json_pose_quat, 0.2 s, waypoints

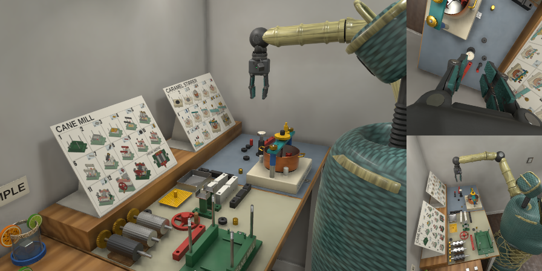R 793 -277 292, -1 0 -100, 81 58 -1, 38. Base. Camera -284 712 632, 79 -51 -34, -55 -83 -3
{"arm": {"position": [0.793, -0.277, 0.292], "rotation": [0.007, -0.457, -0.889, 0.001], "gripper": 0.038}, "base": [0.000, 0.000, 0.000]}

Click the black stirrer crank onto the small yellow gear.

{"arm": {"position": [0.825, -0.286, 0.279], "rotation": [0.001, -0.472, -0.882, 0.000]}}
